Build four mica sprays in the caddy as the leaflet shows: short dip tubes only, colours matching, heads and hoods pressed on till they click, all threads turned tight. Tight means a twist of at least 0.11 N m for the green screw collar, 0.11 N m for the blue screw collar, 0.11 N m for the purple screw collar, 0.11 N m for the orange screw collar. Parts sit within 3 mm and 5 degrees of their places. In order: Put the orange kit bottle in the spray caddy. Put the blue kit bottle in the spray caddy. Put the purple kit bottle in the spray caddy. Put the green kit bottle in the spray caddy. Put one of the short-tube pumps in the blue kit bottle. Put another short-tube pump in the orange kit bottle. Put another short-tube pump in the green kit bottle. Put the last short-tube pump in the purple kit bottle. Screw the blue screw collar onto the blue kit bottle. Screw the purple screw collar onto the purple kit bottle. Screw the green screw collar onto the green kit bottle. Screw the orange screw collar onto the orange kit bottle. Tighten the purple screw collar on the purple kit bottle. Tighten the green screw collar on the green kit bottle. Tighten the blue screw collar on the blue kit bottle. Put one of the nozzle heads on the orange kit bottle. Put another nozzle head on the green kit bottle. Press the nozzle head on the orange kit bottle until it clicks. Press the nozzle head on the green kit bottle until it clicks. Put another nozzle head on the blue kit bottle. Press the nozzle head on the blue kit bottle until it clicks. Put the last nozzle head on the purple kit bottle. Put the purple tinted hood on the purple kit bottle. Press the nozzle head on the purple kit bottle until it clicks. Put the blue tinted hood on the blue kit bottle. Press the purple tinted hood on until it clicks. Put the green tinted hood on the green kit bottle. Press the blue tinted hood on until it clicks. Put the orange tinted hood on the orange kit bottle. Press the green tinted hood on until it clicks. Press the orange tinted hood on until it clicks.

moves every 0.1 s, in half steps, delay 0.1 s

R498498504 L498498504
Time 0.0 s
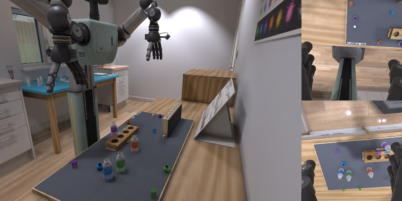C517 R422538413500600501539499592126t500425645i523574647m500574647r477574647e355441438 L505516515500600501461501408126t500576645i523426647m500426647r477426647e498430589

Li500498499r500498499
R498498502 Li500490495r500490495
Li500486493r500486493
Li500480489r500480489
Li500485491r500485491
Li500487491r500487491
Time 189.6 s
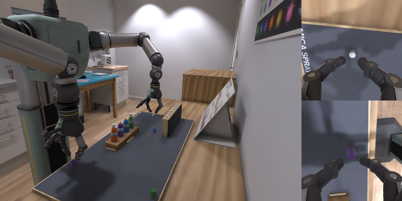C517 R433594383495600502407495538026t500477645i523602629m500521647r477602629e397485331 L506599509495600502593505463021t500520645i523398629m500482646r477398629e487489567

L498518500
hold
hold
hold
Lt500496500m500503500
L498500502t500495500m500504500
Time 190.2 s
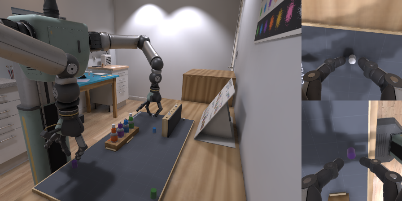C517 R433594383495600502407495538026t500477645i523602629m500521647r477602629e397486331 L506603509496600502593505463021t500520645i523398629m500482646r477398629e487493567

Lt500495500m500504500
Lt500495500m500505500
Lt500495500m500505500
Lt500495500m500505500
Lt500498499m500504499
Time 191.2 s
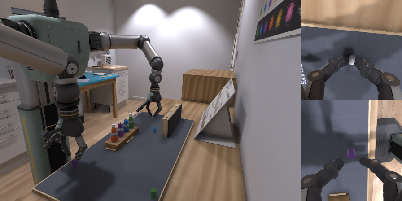C517 R433594383495600502407495538026t500477645i523602629m500521647r477602629e397486331 L506604510496600502593505463008t500513645i523402633m500488646r477401632e487493567

Li500507505r500506505
L498498500i500507504r500507505
L496486500i500507504r500507505
L496468498i500507504r500506504
L489450481i500507504r500505503
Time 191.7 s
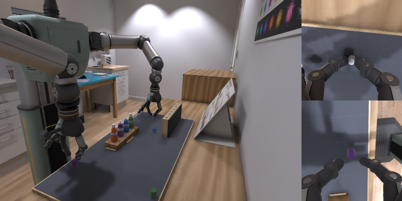C517 R434594383495600502407495538026t500477645i523602629m500521647r477602629e397486331 L506603510496600502593505463008t500513645i523412639m500487646r477410639e487493567

L475440453i500507504
L462440428i500507503
L453446413r500502501
L450452405e533472418
L446456397500502502500r500503501e533460404
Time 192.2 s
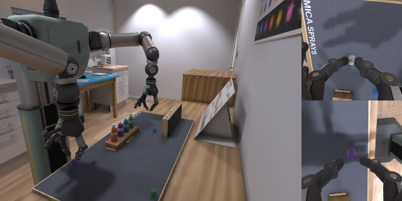C517 R433594383495600502407495538026t500477645i523602629m500521647r477602629e397486332 L499588495496600502593504463008t500513645i523422645m500487646r477415642e490487560

L444458397e526454396
L444460397r500503501e520464395
L444458397r500504502e512470395
L444460397e502458392
L446466401e492458388
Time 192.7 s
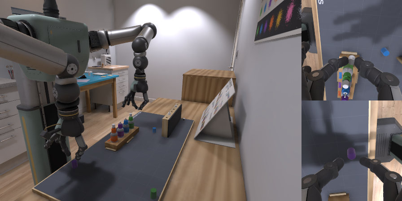C517 R433594383495600502407495538026t500477645i523602629m500521647r477602629e397486331 L485577466496600502592505462008t500513645i523423645m500487646r477419644e497476532

L448474401e490476394
L457492418e491500412
L473514449e495514440
L487522479
hold
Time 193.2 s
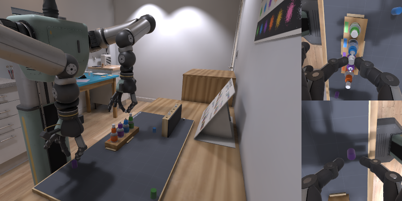C517 R433594382495600502407495538026t500477645i523602629m500521647r477602629e397486332 L473573443496600503592505462008t500513645i523423645m500487646r477422645e494471506

hold
hold
hold
hold
L498500502
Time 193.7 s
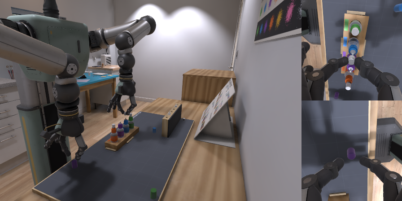C517 R433594383495600502407495537026t500477645i523602629m500521647r477602629e397486331 L473575442496600502592505462008t500513645i523423645m500487646r477422645e494472505

L500500504
hold
hold
hold
L498510502
L500520502
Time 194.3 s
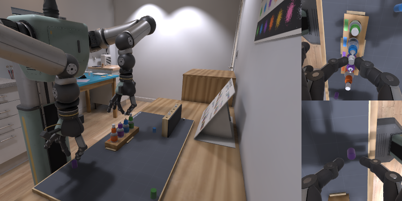C517 R433594383495600502407495538026t500477645i523602629m500521647r477602629e396486331 L473575442496600502592505462008t500513645i523423645m500487646r477422645e495473505

L500524504498500502500
L500522504
L500512504
L498504502
hold
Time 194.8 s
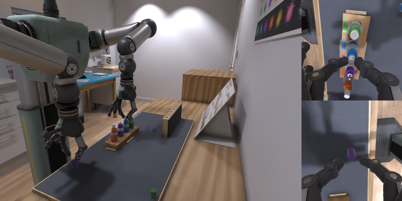C517 R433594383495600502407495538026t500477645i523602629m500521647r477602629e397486331 L473580443495600501592505462008t500513645i523423645m500487646r477422645e495476505

hold
L500498502t500494498m500510496
L500496502t500498499m500503499
Lt500501500m500499500
L498496502
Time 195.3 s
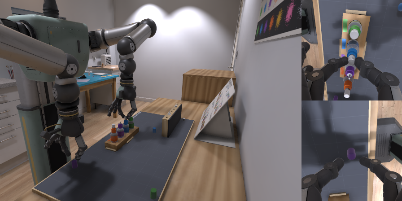C517 R433594383495600502407495538026t500477645i523602629m500521647r477602629e397486331 L473580442495600501592505462009t500513645i523423645m500487647r477422645e495476505

L498492504t500501500
L498490504t500501500m500499500
L498492502t500504500i500498499m500497500r500498499
Lt500505500m500495500
Li500493497m500497500r500493497
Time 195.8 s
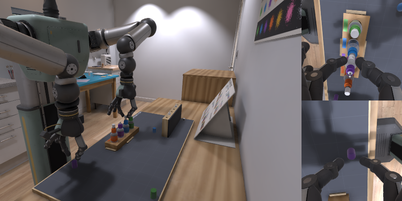C517 R433594383495600502407495538026t500477645i523602629m500521647r477602629e397486331 L473579442495600501592505462015t500516645i523422644m500484647r477421645e495475505

Li500488494r500486492
L500496504t500497500i500477485m500503500r500478485
L498486504502500502500t500494500m500506500
L498478504504500506500
L500484502504500508500t500494500m500506500
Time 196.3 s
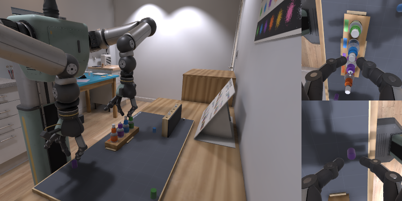C517 R433594383495600502407495538026t500477645i523602629m500521647r477602629e396486331 L473577443494600502592507462013t500516645i523400631m500485647r477399631e495475506

L500496500502500508500t500494500m500506500
L498502502502500504500t500494500m500506500
Lt500494500m500506500
L498502502500500500500t500497499m500504498
Lt500489495i500504503m500516492r500502502
